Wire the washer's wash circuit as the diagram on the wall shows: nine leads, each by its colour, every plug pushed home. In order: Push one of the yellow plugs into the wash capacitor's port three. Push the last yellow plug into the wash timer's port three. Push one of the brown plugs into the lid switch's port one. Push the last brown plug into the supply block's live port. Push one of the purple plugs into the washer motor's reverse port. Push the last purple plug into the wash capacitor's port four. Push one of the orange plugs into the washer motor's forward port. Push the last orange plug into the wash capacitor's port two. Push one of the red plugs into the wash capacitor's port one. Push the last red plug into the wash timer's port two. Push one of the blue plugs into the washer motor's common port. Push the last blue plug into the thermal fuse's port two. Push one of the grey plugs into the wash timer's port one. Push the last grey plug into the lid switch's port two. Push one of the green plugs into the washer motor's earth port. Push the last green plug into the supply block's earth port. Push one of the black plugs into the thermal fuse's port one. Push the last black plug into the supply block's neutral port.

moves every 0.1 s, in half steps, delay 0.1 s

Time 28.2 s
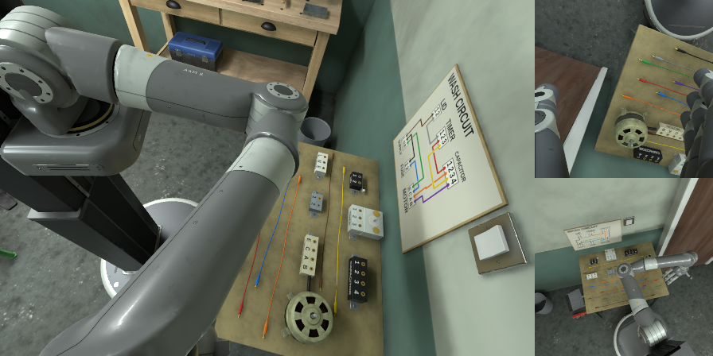C557 R483627242500600500493500600152t500408676i530590678m500590678r470590678e512583333

hold
Ri500503499r500503499
Ri500513494r500513494
Ri500521490r500521490
Ri500528482r500528482
Ri500521485r500521485
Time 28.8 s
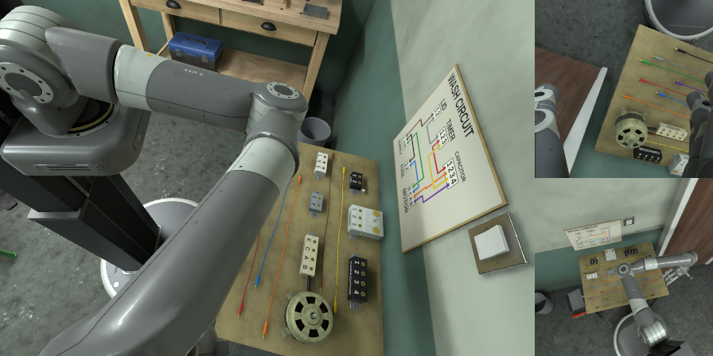C557 R483627242500600500493500600152t500408676i530606671m500590678r470606671e512583333

Ri500512490r500512490
hold
Ri500508494r500508494
Rt500501500i500507494m500499500r500507494
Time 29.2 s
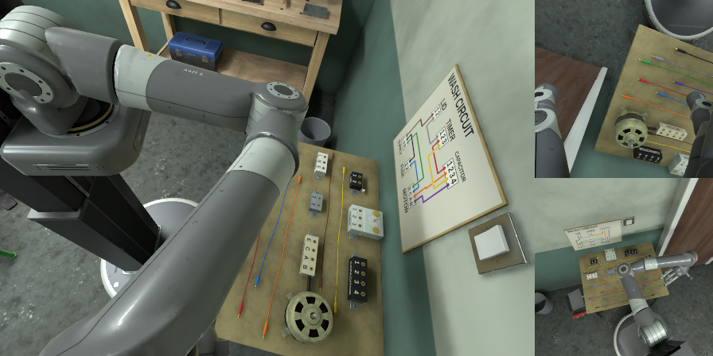C557 R483627242500600500493500600152t500407676i530618663m500590678r470618663e512583333

R500498500t500509500m500491500
R500494500t500512500i500503497m500488500r500503497
R500494500t500511500m500489500
R500496500t500509499m500490499
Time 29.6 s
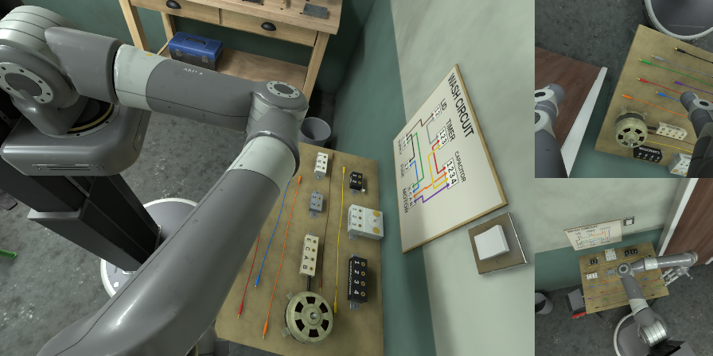C557 R483626242500600500493500600137t500418676i530624657m500579679r470624657e512582333

Rt500508499m500489499
Rt500507500m500489500
Rt500507500m500488500
Rt500507500m500488500 B500500501
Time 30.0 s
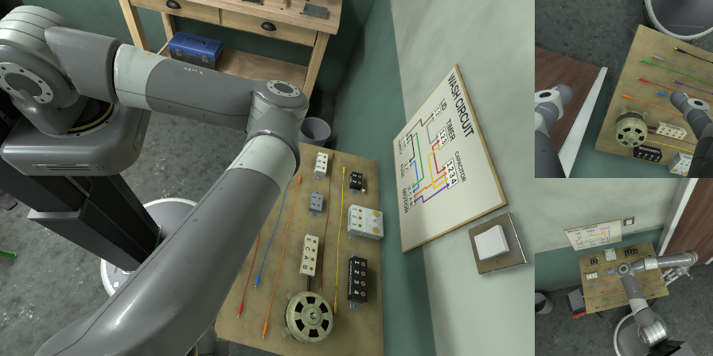C557 R483626242500600500493500600119t500425676i530625657m500568678r470625657e512582333

Rt500507500m500488500 B500500505
Rt500508500m500488500 B500500513
Rt500508500m500488500 B500500521
R501500502t500509500m500488495 B500500528
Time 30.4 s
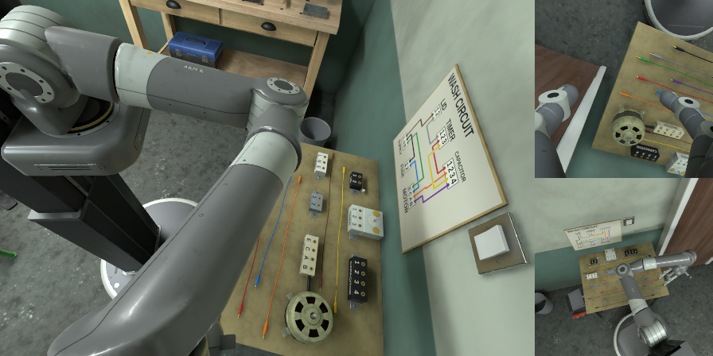C557 R486626245500600500490500599094t500434676i530625657m500552678r470625657e513582337

Rt500509500m500488490 B500500534
Rt500510499m500487483 B500500541
Rt500510499m500489486 B500500548
R501500502t500510500m500489492 B500500554
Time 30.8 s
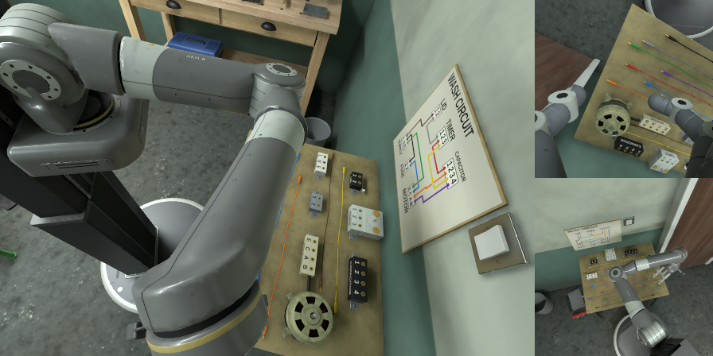C557 R495626254500600500479500598070t500443676i530625657m500537665r470625657e512582346

Rt500511494m500490497 B500500558
Rt500512489m500488499 B500500563
Rt500512485m500489499 B500500568
Rt500513486m500495500 B500500572
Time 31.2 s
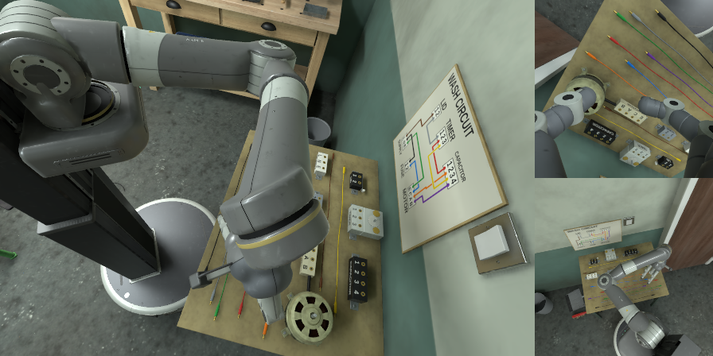C557 R510626274500600500461500592044t500457669i530625657m500524660r470625657e509582366

Rt500510491m500496500 B500500575
Rt500508496 B500500577
Rt500506499 B500500580
Rt500505500 B500500581
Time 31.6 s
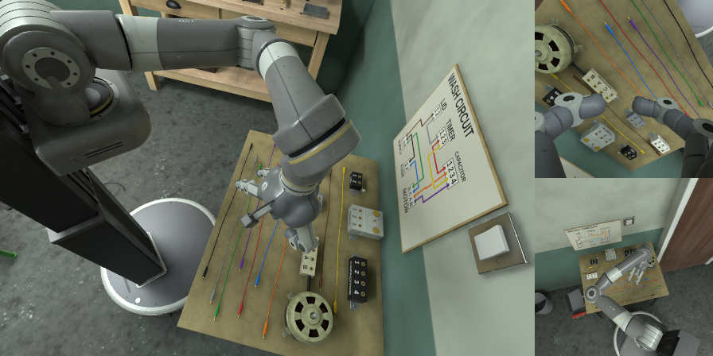C557 R522626301500600500441500581027t500469657i530625657m500519660r470625657e500582390

Rt500508500 B500500582
Rt500506500 B500500582
Rt500505500 B500500581
Rt500504500 B500500579
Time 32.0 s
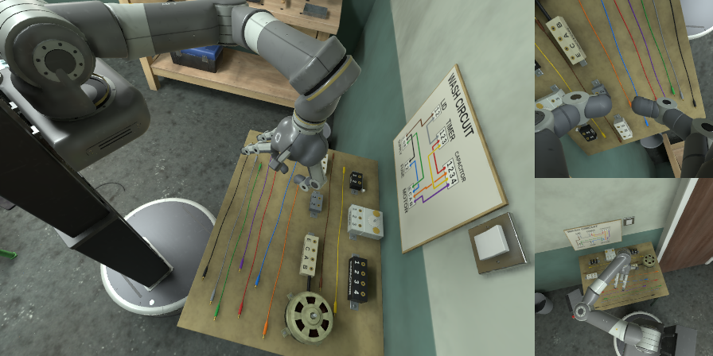C557 R527626333500600500422500563020t500475658i530625657m500519660r470625657e483582414

Rt500502499i500499501m500496498r500499501 B500500577
Rt500501500i500501500m500500501r500501500 B500500574
Rt500502499i500499501m500496498r500499501 B500500570
Rt500506498i500494505m500491496r500494505 B500500567
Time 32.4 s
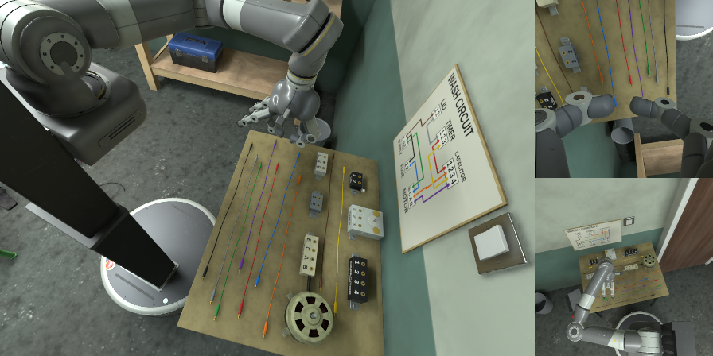C557 R525626366500600500409500541016t500478657i530625656m500517660r470625656e458582434

Rt500502500i500499500m500501500r500499500 B500500563
Ri500504496m500504502r500504496 B500500557
Ri500509492r500509492 B500500552
Rt500499501 B500500545
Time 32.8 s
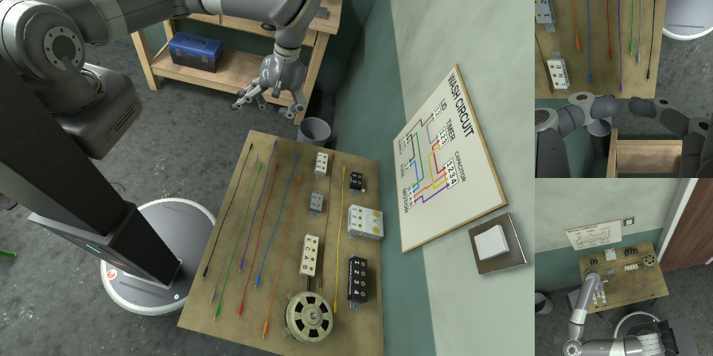C557 R518626388500600500403500523014t500480657i530621661m500517660r470621661e440582443

Ri500505496r500505496 B500500539
B500500533
B500500526
B500500518
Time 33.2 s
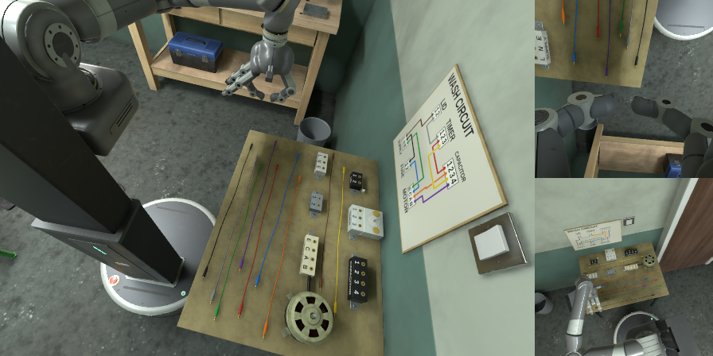C557 R512626399500600500401500514015t500480658i530625657m500518660r470625657e430582446

R501500497 B500500510
Ri500499500r500499500 B501500504
B507500501
B519500500
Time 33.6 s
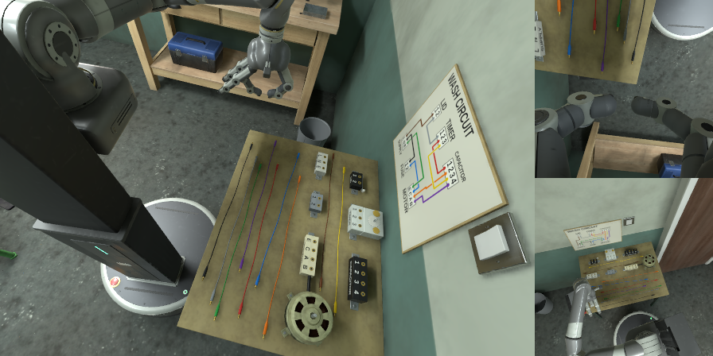C557 R511626402500600500401500511015t500479658i530624657m500518660r470624657e427582448

Ri500501500r500501500 B531500499
B542500499
R501500502 B551500500
B557500500
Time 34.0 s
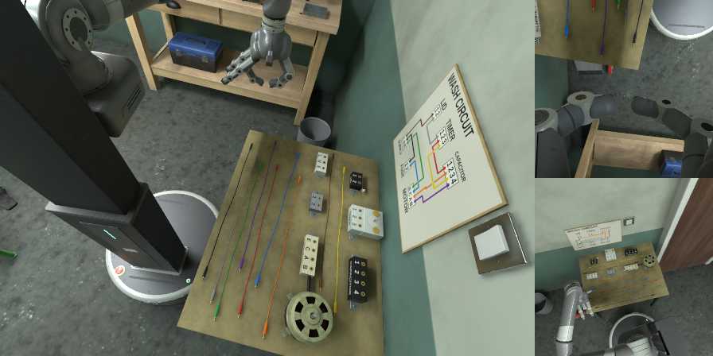C557 R512626417500600500401500511015t500479658i530626656m500518660r470626656e428582460

B561500500
B562500500
B560500501
B557500501
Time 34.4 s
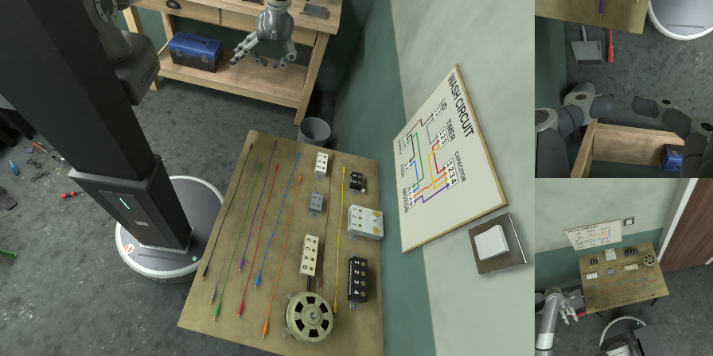C557 R515626444500600500401500511015t500479658i530624658m500518660r470624658e431582486

B551500500
B542500500
B532500500
B520500500
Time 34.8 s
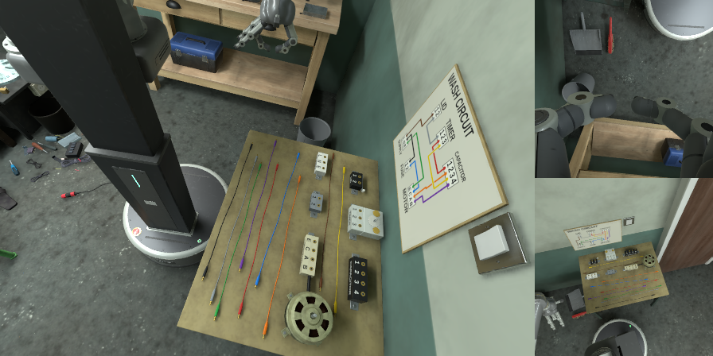C557 R518626465500600500401500511015t500479658i530624658m500518660r470624658e433582509

hold
B501500498
B499500493
B500500487
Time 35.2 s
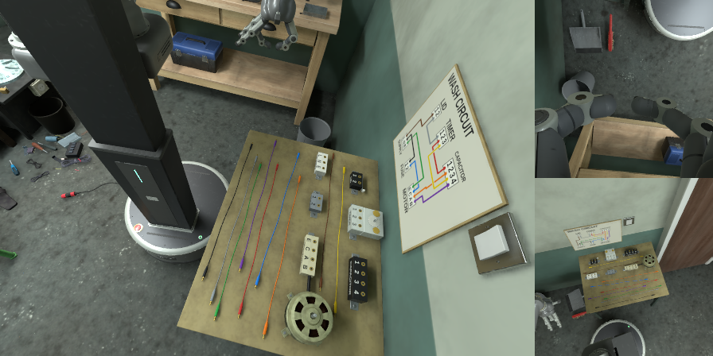C557 R519626467500600500401500512015t500479658i530624658m500518660r470624658e435582514

B500500482
B500500478
B500500473
B500500469
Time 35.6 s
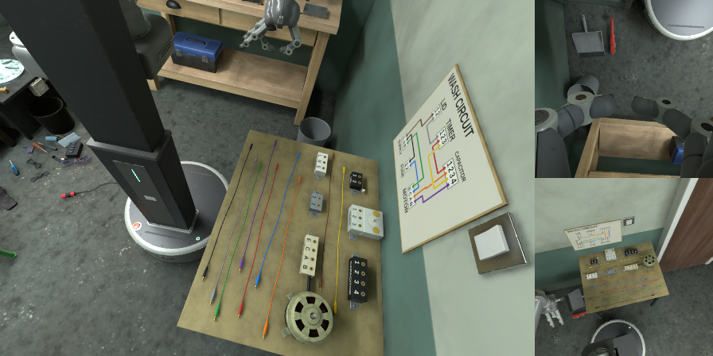C557 R522626461500600500401500517015t500479658i530624658m500518660r470624658e440582512

R502500499 B500500464
B500500460
B500500455
B500500451
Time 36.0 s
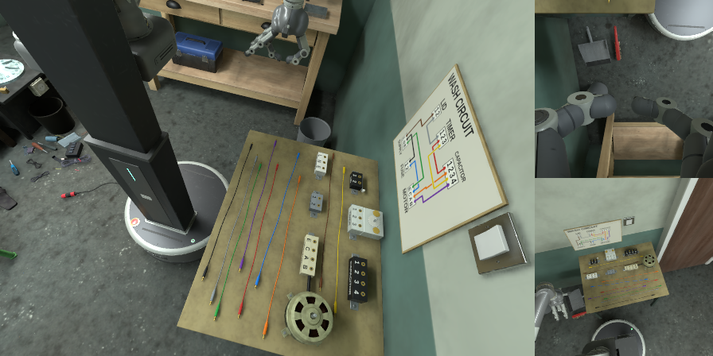C557 R529626445500600500405500530015t500479658i530624658m500518660r470624658e455582507

B500500447
B500500444
B500500440
B500500436
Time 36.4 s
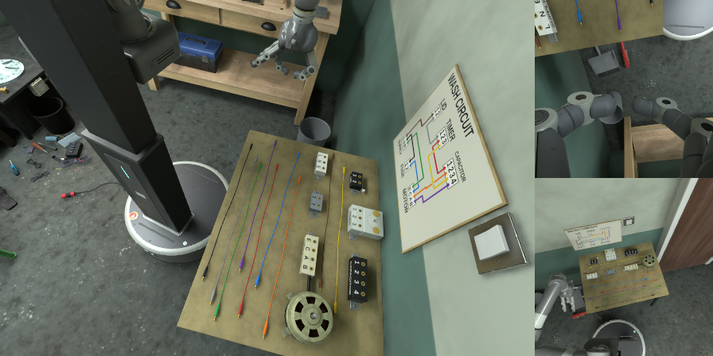C557 R534626424500600500411500546015t500479658i530624658m500518660r470624658e472582497

B500500433
R499500498 B500500431
B500500428
B500500425
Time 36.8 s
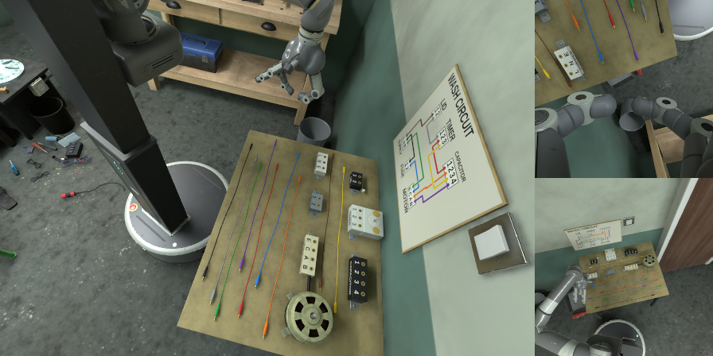C557 R535626400500600500422500562015t500479658i530624658m500518660r470624658e486582486

B500500423
B500500421
B500500419
B500500418
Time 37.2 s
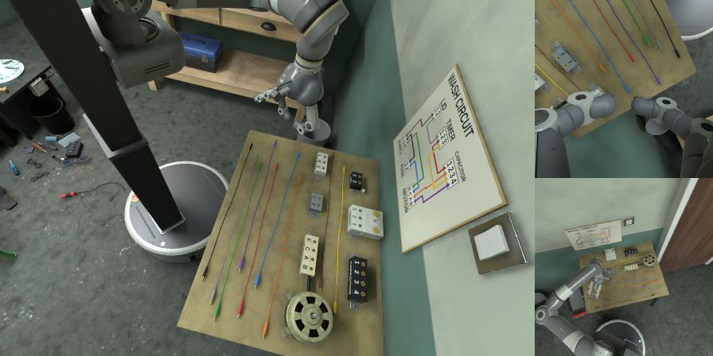C557 R530626370500600500439500579015t500479658i530624658m500518660r470624658e503581465

B500500417
B500500416
B500500416
B500500416
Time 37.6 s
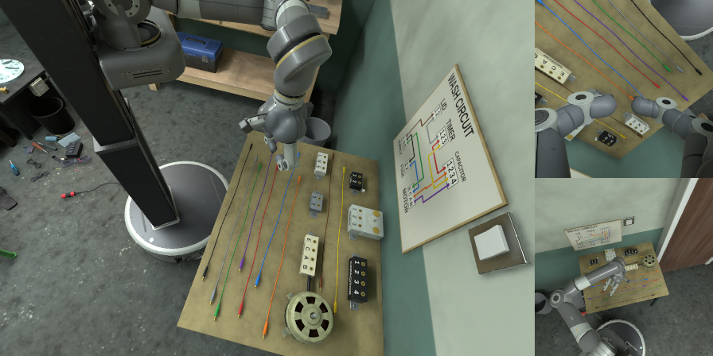C557 R515626337500600500464500593015t500479658i530624658m500518660r470624658e517581432

B500500415
B500500416
B500500417
B500500418
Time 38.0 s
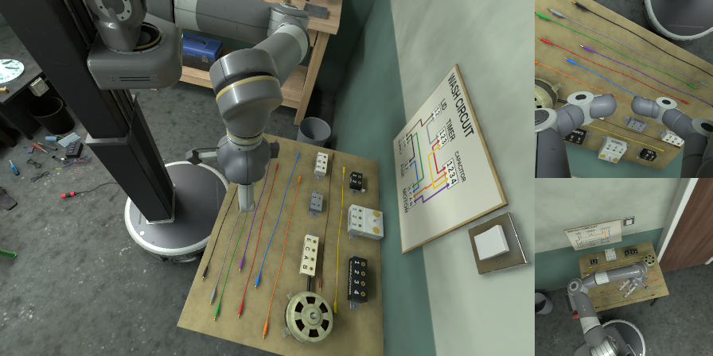C557 R493626311500600500490500599015t500479658i530624658m500518660r470624658e520581403

B500500419
B500500421
B500500423
B500500425
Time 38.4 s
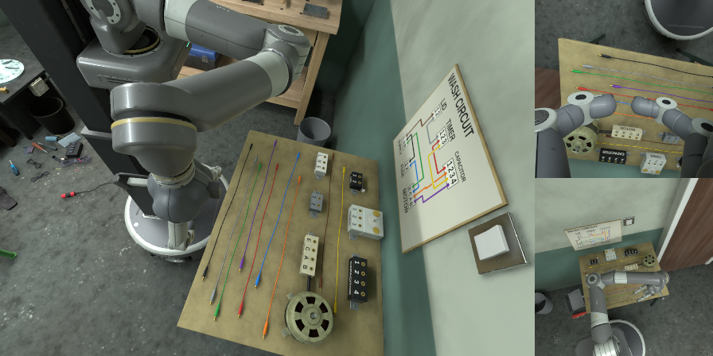C557 R471626295500600500512500599015t500479658i530624658m500518660r470624658e518581382

B500500427
B500500429
B500500433
R500500500 B500500436
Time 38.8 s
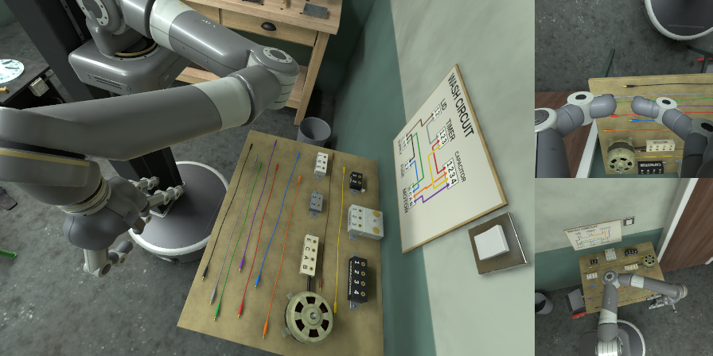C557 R441626283500600500536500593015t500479658i530624658m500518660r470624658e507581353

B500500439
B500500443
B500500447
B500500450
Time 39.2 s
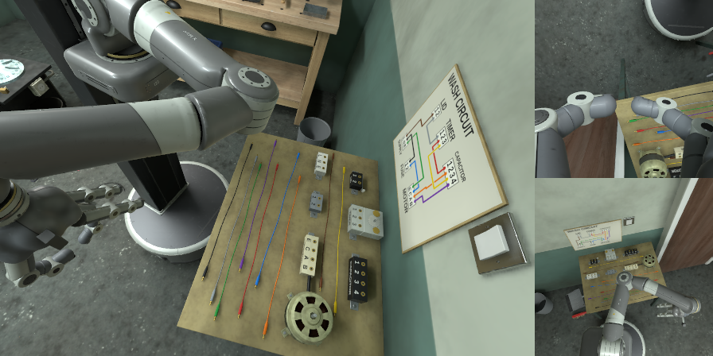C557 R421626280500600500550500586015t500479658i530624658m500518660r470624658e499581340

B500500454
B500500459
B500500463
R503500501 B500500467
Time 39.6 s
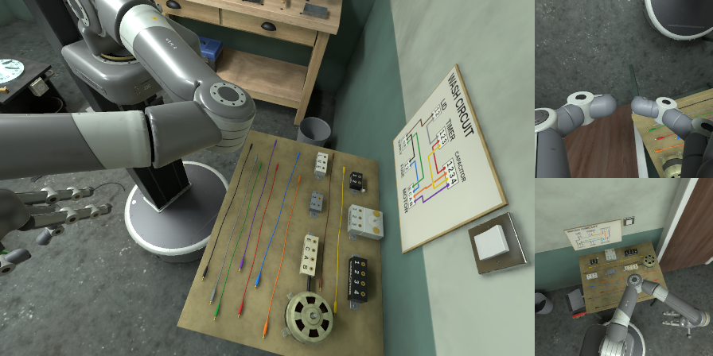C557 R404626279500600500562500579015t500479658i530624658m500518660r470624658e488581327

B500500472
B500500477
B500500482
B500500487
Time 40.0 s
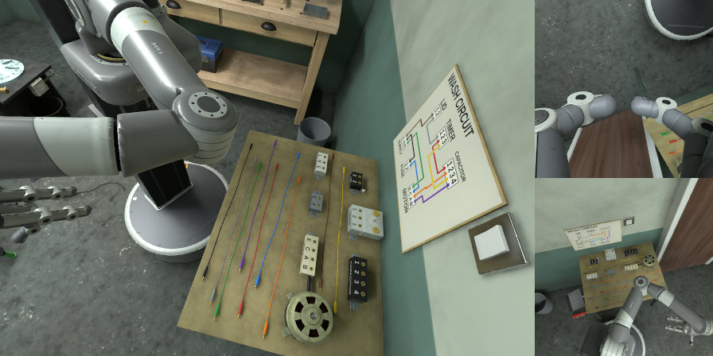C557 R393626280500600500569500573015t500479658i530624658m500518660r470624658e480582320

B500500492
hold
hold
hold
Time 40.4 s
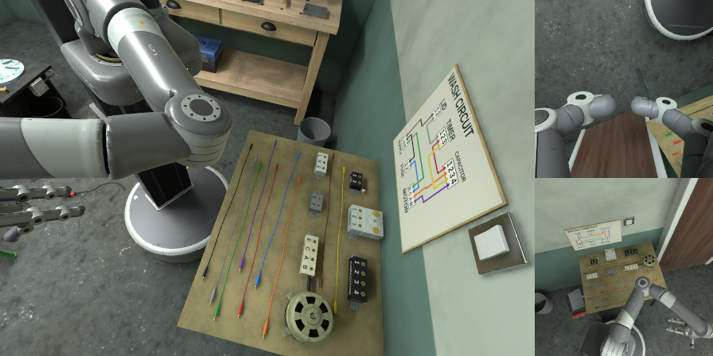C557 R391626280500600500570500572015t500479658i530624658m500518660r470624658e479582319

R500502500
R500512500e500512500
R500526500e500526500
R500538500e500536500
R500546500e500546500
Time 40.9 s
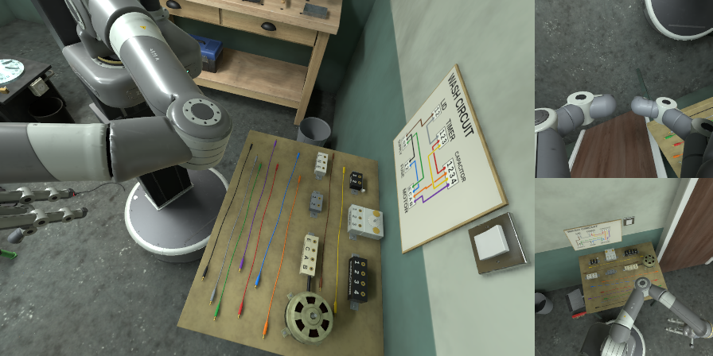C557 R391630280500600500570500572015t500479658i530624658m500518660r470624658e479587319

R500550500e500550500
R500546500e500546500
R500544500e500544500
R498544501e500544500
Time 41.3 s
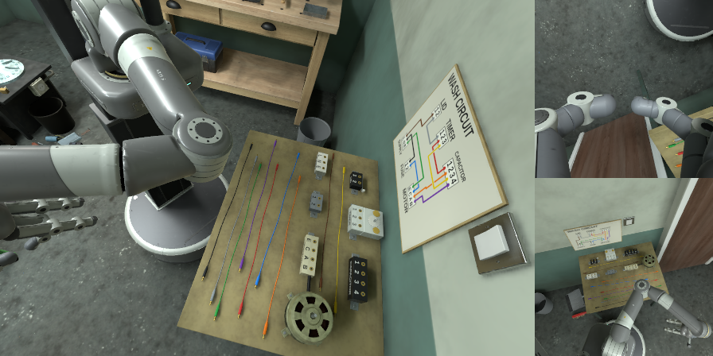C557 R391641280500600500570500572015t500479658i530624658m500518660r470624658e479598319

R498540501e500542500
R500538500e500538500
R500538500e500536500
R500536500e500536500
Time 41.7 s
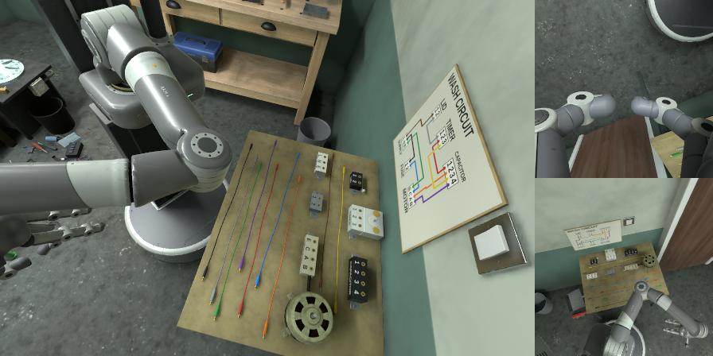C557 R391649280500600500570500572015t500479658i530624658m500518660r470624658e479605319

R500534500e500536500
R500532500e500534500
R501526502e499526498
R500514500e501514497
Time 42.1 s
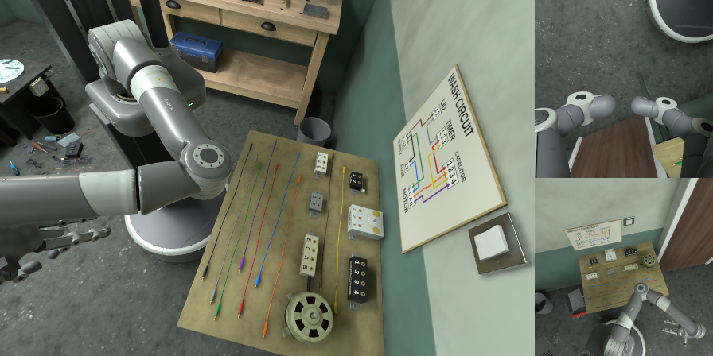C557 R391657280500600500570500572015t500479658i530624658m500518660r470624658e479613319

Re499504498
hold
hold
hold
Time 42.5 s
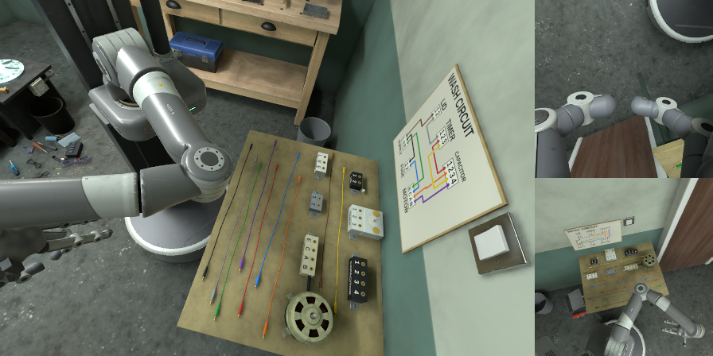C557 R391659280500600500570500572015t500479658i530624658m500518660r470624658e479614319

hold
R501500502
R499500503
R498502505502498499500
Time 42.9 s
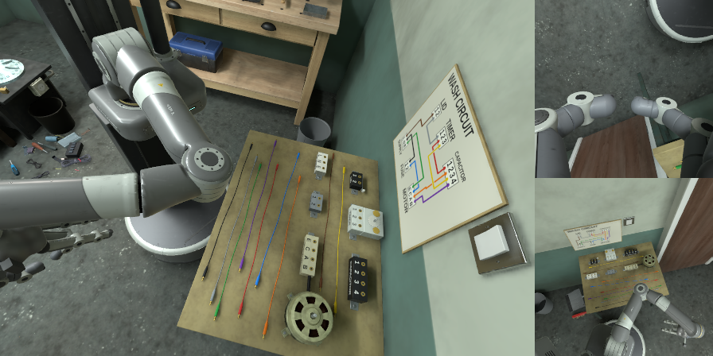C557 R391659281500600500570500572015t500479658i530624658m500518660r470624658e479615319

R498502510504498498500
R497502512503498496500
R496502515505498496500
R495502518505496497500
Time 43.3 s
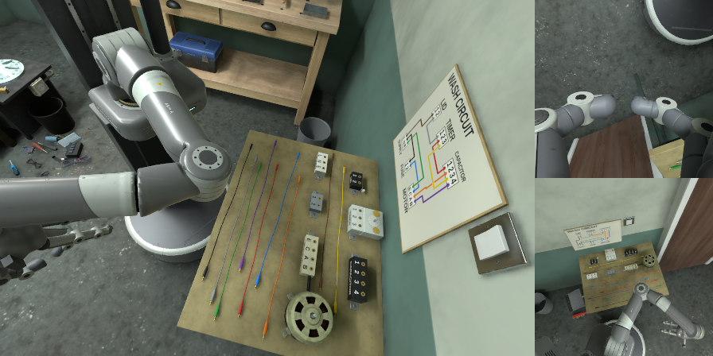C557 R391660283502600503568496573015t500479658i530624658m500518660r470624658e478612318

R496504520507494497500
R496506524508494494500
R495504527507492492500
R497504530509492491500
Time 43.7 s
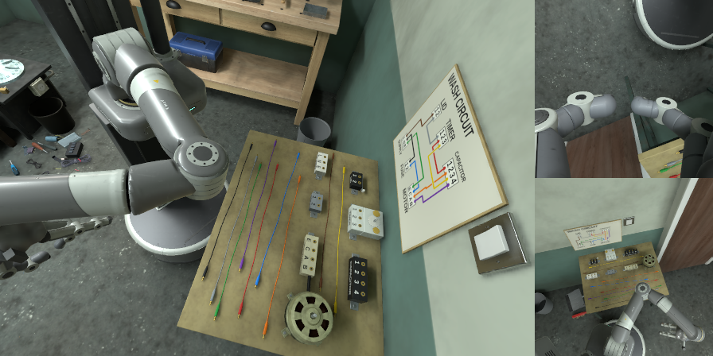C557 R390661289506599508564490576015t500479658i530624658m500518660r470624658e477607317

R500504533511490490500
R501504535511488490500
R500504538510488488500e490472494
R502502541512486488500e488470493
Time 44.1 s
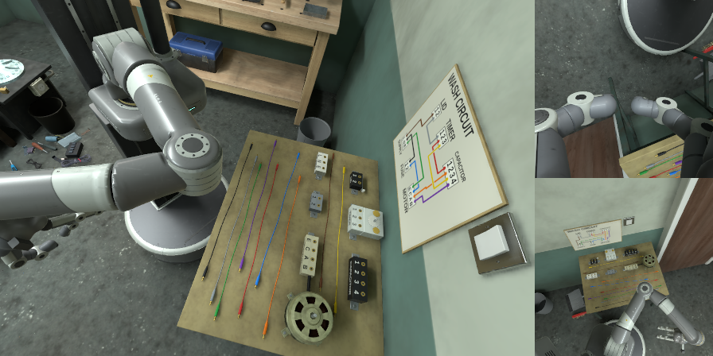C557 R390661296512598515557480580015t500479658i530624658m500518660r470624658e476601315

R506500544513484485500e488466493
R508500543512484483500e486456494
R509502547511482481500e484456494
R512498548510478480500
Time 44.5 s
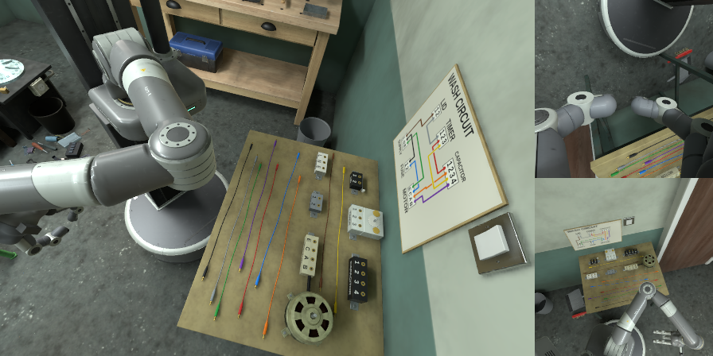C557 R391662306521594526544467584015t500479658i530624658m500518660r470624658e472593314

R514494547512476479500
R516494546511476477500
R515494544506474475500
R515496540501472475500
